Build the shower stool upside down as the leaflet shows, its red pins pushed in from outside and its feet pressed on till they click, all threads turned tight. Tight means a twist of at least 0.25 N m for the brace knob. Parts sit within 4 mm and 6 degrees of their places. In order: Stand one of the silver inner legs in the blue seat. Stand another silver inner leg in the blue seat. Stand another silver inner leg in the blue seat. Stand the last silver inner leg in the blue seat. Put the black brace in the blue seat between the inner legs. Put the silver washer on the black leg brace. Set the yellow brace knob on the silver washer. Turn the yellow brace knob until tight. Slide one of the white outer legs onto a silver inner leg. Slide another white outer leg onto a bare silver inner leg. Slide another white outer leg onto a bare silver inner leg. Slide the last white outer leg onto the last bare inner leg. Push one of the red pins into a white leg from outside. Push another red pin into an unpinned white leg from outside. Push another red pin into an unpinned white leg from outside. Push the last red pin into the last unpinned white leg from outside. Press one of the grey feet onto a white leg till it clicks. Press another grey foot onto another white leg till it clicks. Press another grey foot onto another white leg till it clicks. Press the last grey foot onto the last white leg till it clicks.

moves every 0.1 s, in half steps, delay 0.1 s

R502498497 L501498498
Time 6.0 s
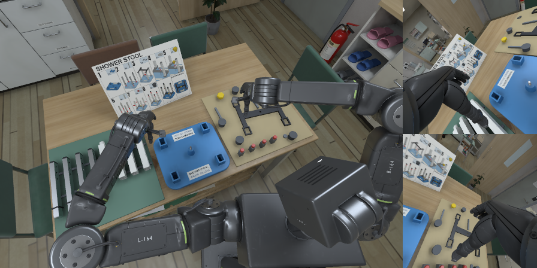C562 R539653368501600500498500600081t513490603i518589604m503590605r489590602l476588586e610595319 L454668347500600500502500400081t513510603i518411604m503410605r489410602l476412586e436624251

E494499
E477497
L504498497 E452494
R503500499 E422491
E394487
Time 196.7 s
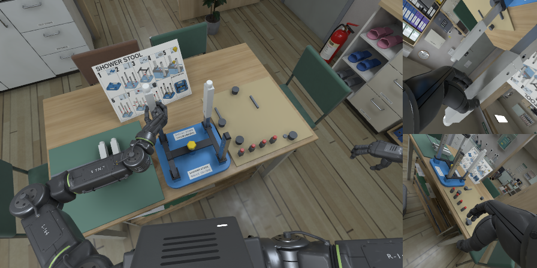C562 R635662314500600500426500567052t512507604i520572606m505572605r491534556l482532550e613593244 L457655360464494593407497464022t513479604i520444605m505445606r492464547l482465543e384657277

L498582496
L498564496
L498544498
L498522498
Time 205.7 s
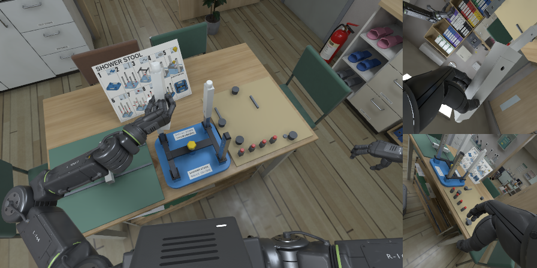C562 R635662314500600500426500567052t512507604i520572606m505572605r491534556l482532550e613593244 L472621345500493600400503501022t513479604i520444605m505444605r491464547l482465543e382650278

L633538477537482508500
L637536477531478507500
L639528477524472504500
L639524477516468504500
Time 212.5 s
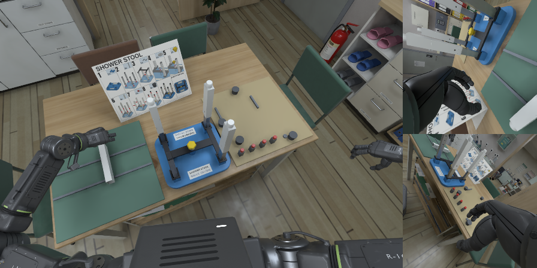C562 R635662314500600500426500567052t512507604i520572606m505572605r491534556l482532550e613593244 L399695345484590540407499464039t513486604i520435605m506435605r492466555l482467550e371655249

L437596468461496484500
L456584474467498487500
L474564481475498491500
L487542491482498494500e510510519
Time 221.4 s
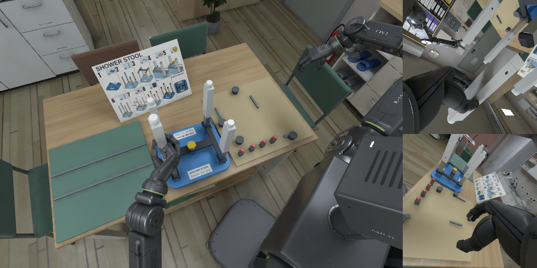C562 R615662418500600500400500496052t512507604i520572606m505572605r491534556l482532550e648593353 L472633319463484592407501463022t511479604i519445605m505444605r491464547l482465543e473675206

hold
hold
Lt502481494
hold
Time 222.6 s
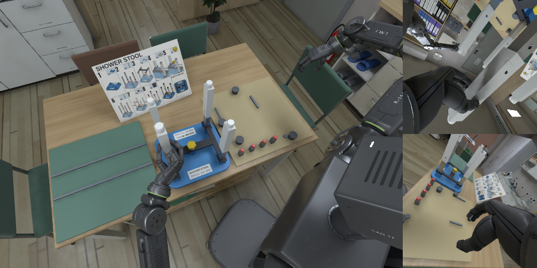C562 R615662418500600500400500496052t512507604i520572606m505572605r491534556l482532550e648593353 L473644318467481592406501466022t512479604i519445605m505444605r491464547l482465543e481685206

L500594497
L500598497
L500594497
L502574499
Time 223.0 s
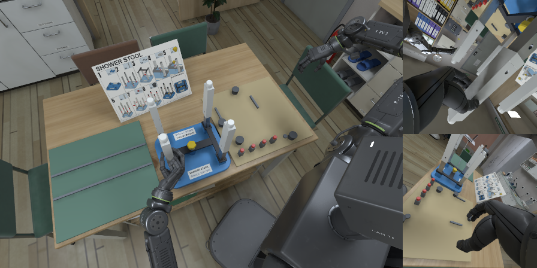C562 R615662418500600500400500496052t512507604i520572606m505572605r491534556l482532550e648593353 L473660318467481592406501466022t512479604i519445605m505444605r491464547l482465543e491693205

L502550499
hold
L500510497
hold
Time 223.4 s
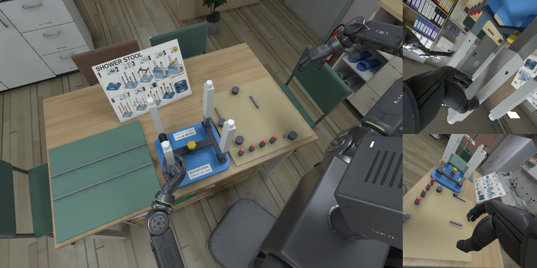C562 R615662418500600500400500496052t512507604i520572606m505572605r491534556l482532550e648593353 L473669318467481592406501466022t511479604i519445605m505444605r491464547l482465543e495696206

L500500497
hold
Lt502485496i500507498m500508497
L500498497t501495499i500502499m500503499
Lt500501500i500499500m500499500
Lt500501500
L500496497t500501500i500498500m500498500
Lt500502500i500498500m500498500
L501494494t500505500i500494500m500494500r500501501l500500501
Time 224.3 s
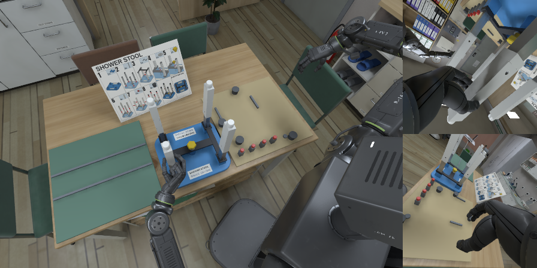C562 R615662418500600500400500496052t512507604i520572606m505572605r491534556l482532550e648593353 L473669318466481592406501466027t511481604i520442605m505442606r491464547l482465543e495696206

L504480486t501508500i500491500m500491500r500501504l500501503
L509460474t501506500i500493500r500501503e483478473
L514438460t501503500r500501506l501501504
L516420450497500500500
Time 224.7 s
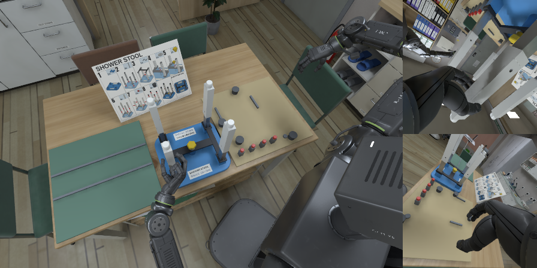C562 R615662418500600500400500496052t512507604i520572606m505572605r491534556l482532550e648593353 L473666317466482592406501466041t512488604i520435605m505434606r491465550l481466546e494695204

L511400447484502500500
L506382454470504499500r500500502l500500501e400368445
L504370476462504495500m501500500l500500501
L503364500461502491500
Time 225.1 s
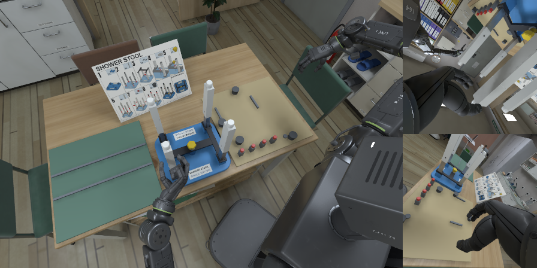C562 R615662417500600500400500496052t512507604i520572606m505572605r491534556l482532550e648593353 L475647308467492594406498467043t512488604i520434605m505433606r491466555l482466549e478674193

L515366527467494483500
L531372547475486474500
L556386558483478467500
L574400558492474465500
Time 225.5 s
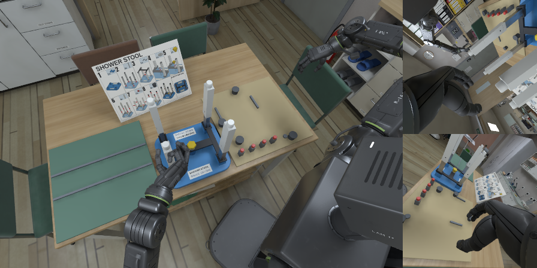C562 R614662417500600500400500496052t512507604i520572606m505572605r491534556l482532550e648593353 L478626313464514592407502463043t512488604i520434605m506433606r491466555l482466549e463655205

L588414549495470465500l500501501e466456640
L590426540499468467500
L577440527498474473500
L558454517499480480500
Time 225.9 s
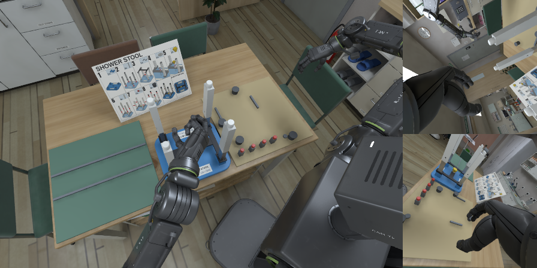C562 R615662418500600500400500496052t512507604i520572606m505572605r491534556l482532550e648593353 L492612322452526584417517447043t512488604i520434605m506433606r491466555l482467550e459647228

L536472506498490488500l501500500
L518484500499494493500
L507492496500498497500
hold
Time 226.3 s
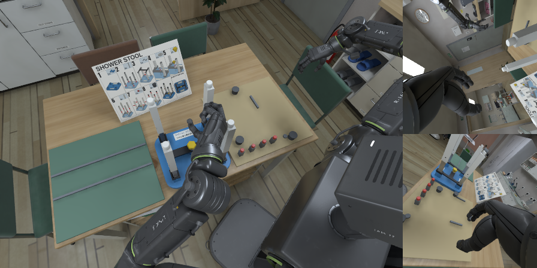C562 R615662418500600500400500496052t512507604i520572606m505572605r491534556l482532550e648593353 L498608323448531580422522441043t512488604i520434605m506433606r491466555l482467550e459643235

hold
hold
B502503495
B507513481
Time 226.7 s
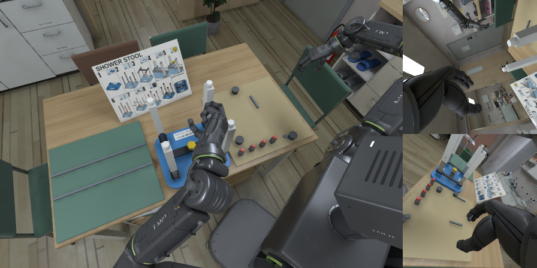C562 R615662417500600500400500496052t512507604i520572606m505572605r491534556l482532550e648593352 L498607324449531580422522441043t512488604i520434605m506433606r491466556l482467550e458643236

B514526463
B519536449
B521539445
B519535451
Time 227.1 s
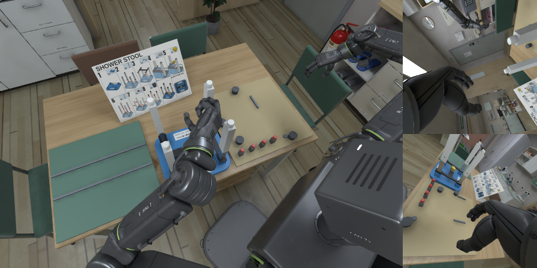C562 R621662408500600500400500507052t512507604i520572606m505572605r491534556l482532550e647593342 L494607328458531585416523450043t512488604i520434605m506433606r491466556l482467550e448643243

B514524465
hold
hold
hold
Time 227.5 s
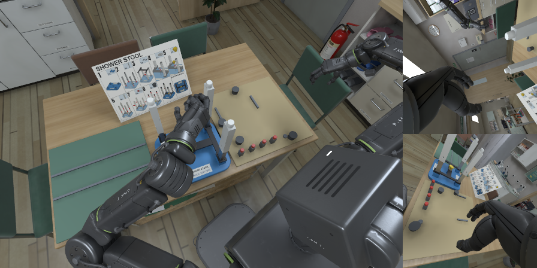C562 R624662401500600500401500515052t512507604i520572606m505572605r491534556l482532550e645593331 L491608332465531588413523457043t512488604i520434605m506433606r491466556l482467550e436642254

hold
hold
hold
hold
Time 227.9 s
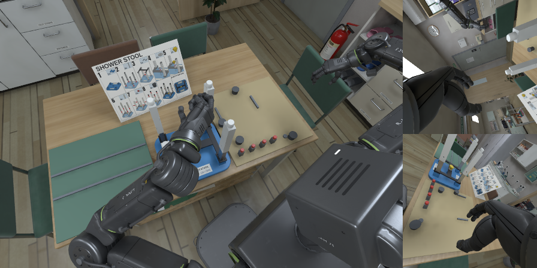C562 R624662401500600500401500515052t512507604i520572606m505572605r491534556l482532550e645593331 L491607331465531588413523457043t512488604i520434605m506433606r491466556l482467550e436643253

hold
hold
hold
hold
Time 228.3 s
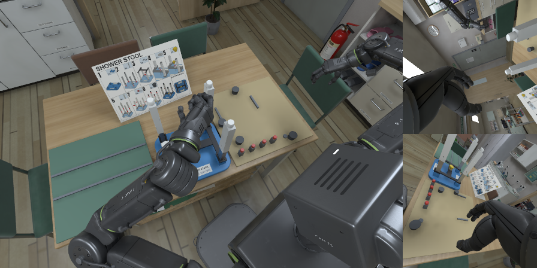C562 R625662401500600500401500515052t512507604i520572606m505572605r491534556l482532550e645593331 L492607332465531588413522457043t512488604i520434605m506433606r491466556l482467550e436643253

L501498496
L514494499497496497500
L534494499493490497500t500497500i500503500m500503500e508456532
L566512505484482492500t500495500i500505500m500506500e517422555
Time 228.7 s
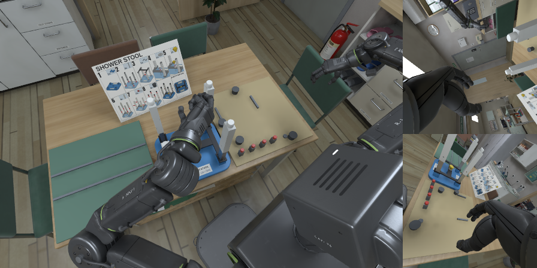C562 R624662401500600500401500515052t512507604i520572606m505572605r491534556l482532550e645593331 L494607332463533587414523455042t512488604i520434605m506434606r491466556l482467550e437640256

L593534506476474488500e530394571
L610558507470470486500t500499500i500501500m500501500e548368578
L615572508470468483500t501494500i500503500m500503499r500500499e565332563
L610582507470468483500t500499500i500501500m500501500r501500500e586314547
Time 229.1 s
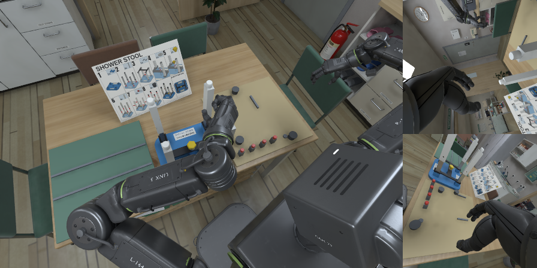C562 R625662401500600500401500515052t512507604i520572606m505572605r491534556l482532550e645593331 L508614333454546576422521441034t512484604i520438605m506438606r491466556l482467550e441626265

L603590506470468480500t501496499i500503499m500504499e608322541
L596596506471468479500t500501500i501500500m499500500e626358548
L593600506471468476500t500500501e634398554
L588604509472468474500t500501500m500499500r499500500e635430556
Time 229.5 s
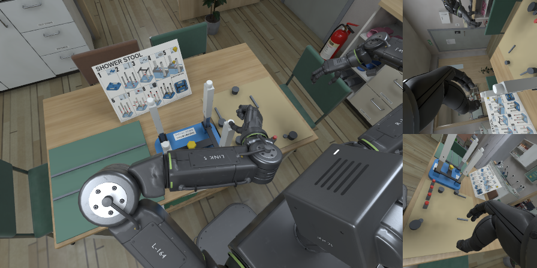C562 R625662401500600500401500515052t512507604i520572606m505572605r491534556l482532550e645593331 L528633335447565554440516422030t513482604i520440605m505440605r492466555l482467550e464592277

L585608510470470473500e633452552
L576612511471470472500i499500500e625472550
L569614510476470470500e604508556
L560618512478470467500e568556568
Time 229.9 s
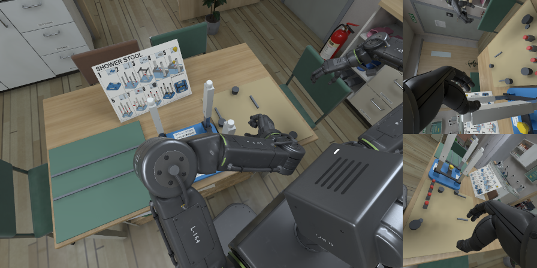C562 R625662401500600500401500515052t512507604i520572606m505572605r491534556l482532550e645593331 L542652336450581532458510410030t513482604i520439605m505440605r491466555l482467550e486586286

L551620516479472465500e543588571
L540624520481472464500e516616569
L529626524482474462500e492646563
L518630525485474462500e470674553
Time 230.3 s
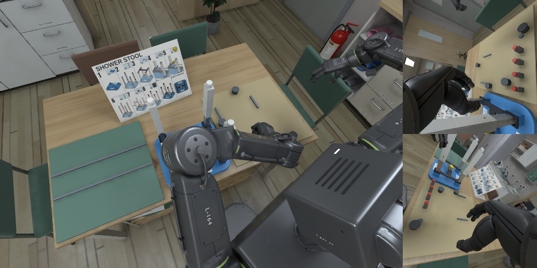C562 R624662401500600500401500515052t512507604i520572606m505572605r491534556l482532550e645593331 L549671339462591516475507403030t513482604i520439605m505440605r491466555l482467550e491598295

L509632528487474459500e455692533
Re500502503 L495632532490476458500e451700509
L485630534492476460500e450698485
L480614530495480465500e460676470
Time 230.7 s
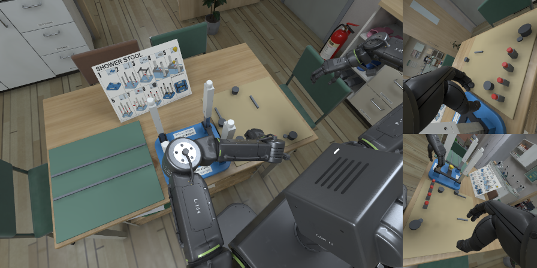C562 R624662401500600500401500515052t512507604i520572606m505572605r491534556l482532550e645593331 L550696346485599503493502400030t513482604i520440605m505440605r491466555l482467550e483636301

L480596525497484472500e472650462
L485570516498490480500e485612465
L490548510497492487500e493574474
L495528503e500548482
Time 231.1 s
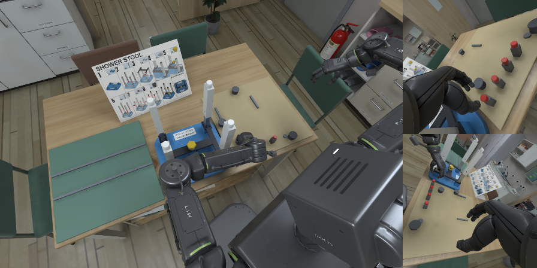C562 R625662401500600500401500515052t512507604i520572606m505572605r491534556l482532550e645593331 L548710349498600500501500400030t513482604i520440605m505440605r491466555l482467550e479657295

L497514500e502532488
L498506499501500498500
hold
hold
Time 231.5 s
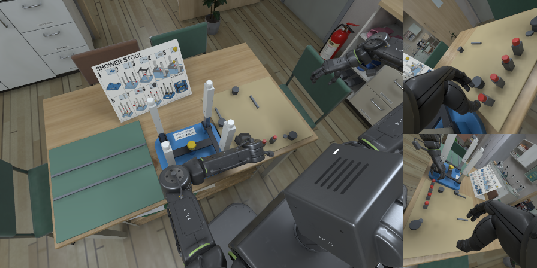C562 R625662401500600500401500515052t512507604i520572606m505572605r491534556l482532550e645593331 L548712350500600500502500400030t513482604i520440605m505440605r491466555l482467550e479661294

hold
L500516497e508526491
L503534497e511544483
L503544497e515558476
L500542497t500498500i500503500m500502500e516556474
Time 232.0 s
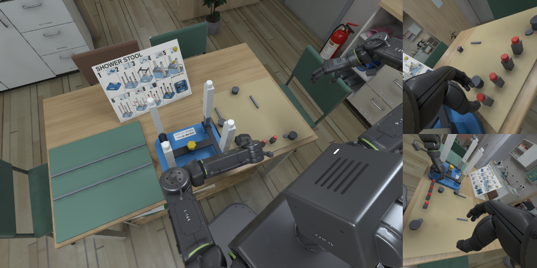C562 R625662401500600500401500515052t512507604i520572606m505572605r491534556l482532550e645593331 L548714350500600500502500400030t513482604i520440605m505440605r491466555l482467550e480665292

L500528497t500496500i500505500m500504500e513546477
L500516497m500504500e510532485
Lt500497500i500505500m500504500e506518492
Lt500497500i500505500m500504500
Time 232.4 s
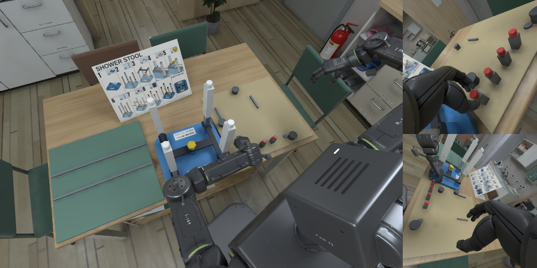C562 R625662401500600500401500515052t512507604i520572606m505572605r491534556l482532550e645593331 L548720350500600500502500400022t513479604i520444605m505444605r491466555l482467550e482674288

Li500505500m500504500
Lt500497500i500505500m500504500
Lt500497500i500505500m500505500
Lt500497500i500501499
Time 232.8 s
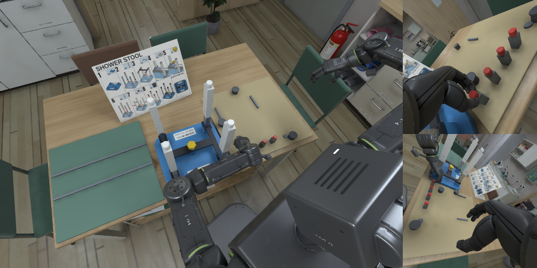C562 R625662401500600500401500515052t512507604i520572606m505572605r491534556l482532550e645593331 L548720350500600500502500400015t513476604i520449606m505448605r491466555l482467550e482674288

Lt500501500i500502499m500501500
L500494497t500495499i500504499m500501499
L500468497t501490497i499506498m500503498r500500498l500500498
L500440497500500497500
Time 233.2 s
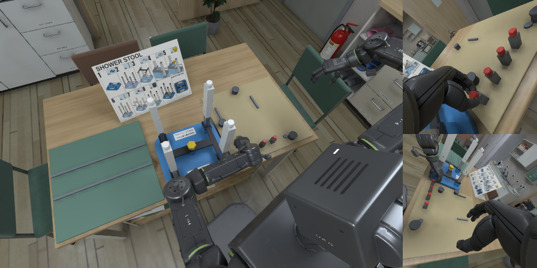C562 R625662401500600500401500515052t512507604i520572606m505572605r491534556l482532550e645593331 L548720350500600500502500400013t513476604i520451605m505450605r491466555l482467550e482673288

L499428489499498489500i499506498m499504498r500500497l501500498
L499436476498498477500t501491498l501500498e467480496
L498456449492502468500t501490497m500505498r500500498e451494478
L496474422487506461500t501488497i498507498r500500498l500500498e439510458
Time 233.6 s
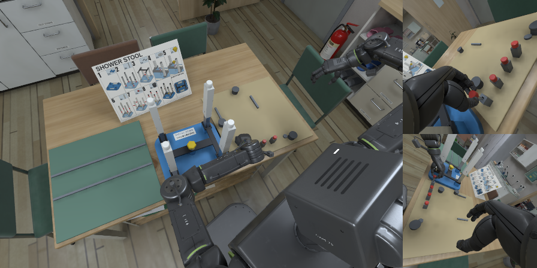C562 R625662401500600500401500515052t512507604i520572606m505572605r491534556l482532550e645593331 L548709348508600499503499400012t513475604i520451605m505450605r492466552l483467547e477671287

L492484398480508458500m500506498r500500498l500500498
L484488384477510458500r500500498
L470488375476512460500r500500498l500499498
L457488372475512461500t502487496r500499498
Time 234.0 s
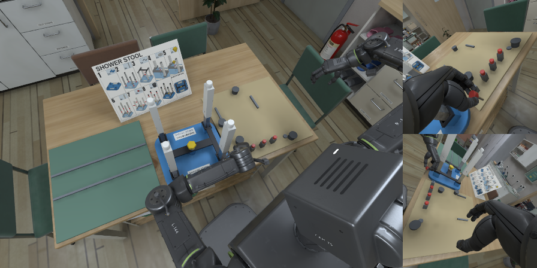C562 R625662401500600500401500515052t512507604i520572606m505572605r491534556l482532550e645593331 L547706331531594488496489401011t513474604i520451605m505450605r492467550l482467545e464675275

L440486374475510461500e409502380
L428486380473508463500
L412486390476506463500
L400486401479502465500r500499499l500499499
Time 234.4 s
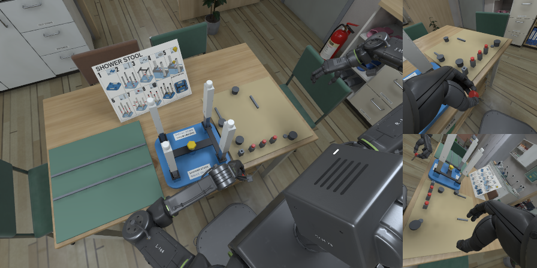C562 R624662401500600500401500515052t512507604i520572606m505572605r491534556l482532550e645593331 L538703309550583473487477404011t513474604i520451605m505450605r492466549l482466544e449675253

L388484416484498466500
L378484432485494467500
L367484451488490467500
L362484467490486468500
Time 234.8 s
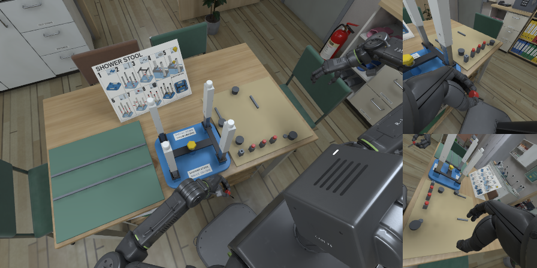C562 R624662401500600500401500515052t512507604i520572606m505572605r491534556l482532550e645593331 L519700295565569467483471406011t513474604i520451605m505450605r492465548l482465543e439665225

L358484485493482471500t501488496r500499499
L356484496496480473500
L357486511497478475500
L359486525500476474500
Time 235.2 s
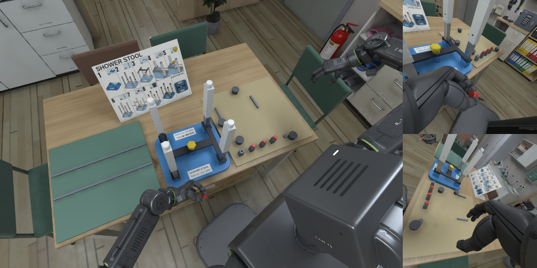C562 R625662401500600500401500515052t512507604i520572606m505572605r491534556l482532550e645593331 L498697293577556471487469406011t513474604i520451605m505450605r492464547l482465543e438659212

L364486537502474476500
L368486548503472477500
L374488557505472478500e498512532
L379488567508472478500e497518544
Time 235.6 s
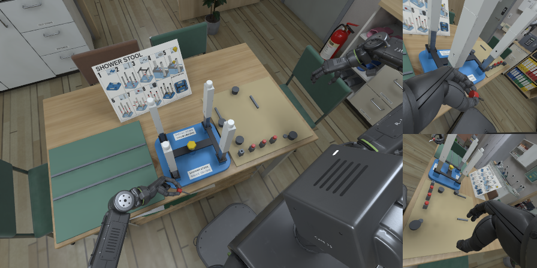C562 R624662401500600500401500515052t512507604i520572606m505572605r491534556l482532550e645593331 L475694299588544483497471404011t513474604i520451605m505450605r492464547l482465543e438658210

L387488576509470479500e498524560
L393490584509470479500e500528570
L402490593509470479500e503526582
L409490599509470479500
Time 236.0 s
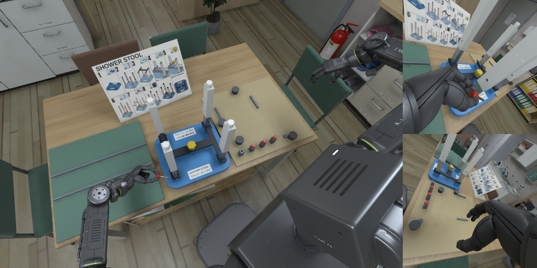C562 R624662401500600500401500515052t512507604i520572606m505572605r491534556l482532550e645593331 L453692314595531503511476404011t513474604i520451605m505450605r492464547l482465543e438663223

L420490608512470479500
L429492613512470479500
L444494617513470477500
L458494615513472477500
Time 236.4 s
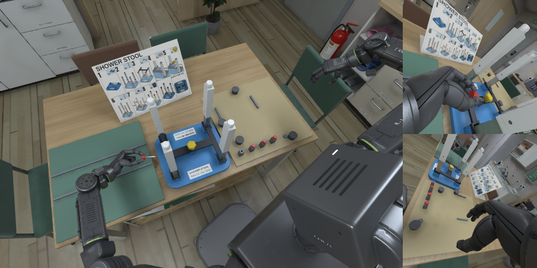C562 R624662401500600500401500515052t512507604i520572606m505572605r491534556l482532550e645593331 L438689333596517520524480405011t513474604i520451605m505450605r492464547l482465543e441667242

L478496603511476480500
L494498583508480484500
L507500558506486487500
L512500536503490490500
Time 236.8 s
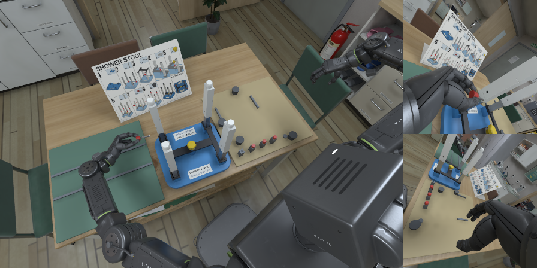C562 R625662401500600500401500515052t512507604i520572606m505572605r491534556l482532550e645593331 L434688351594504533534483407011t513474604i520451605m505450605r492464547l482465543e447668258

L510500519
hold
hold
L501498498501500498500
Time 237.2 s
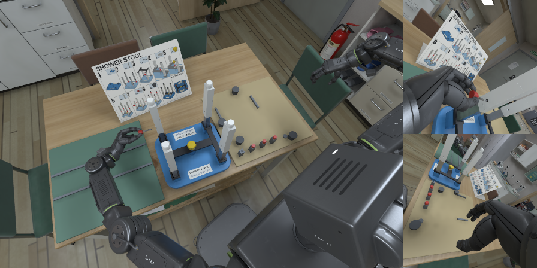C562 R625662401500600500401500515052t512507604i520572606m505572605r491534556l482532550e645593331 L436688355593500536536482408011t513474604i520451605m505450605r492464547l482465543e448668260

hold
hold
hold
L513500500501498498500
